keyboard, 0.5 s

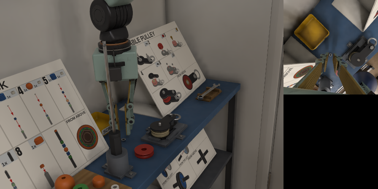R -88 443 834, 0 100 0, 100 0 1, 20. Camera 495, -3 38 92, 100 7 0

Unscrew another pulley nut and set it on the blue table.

> d16 r35 w7 e33
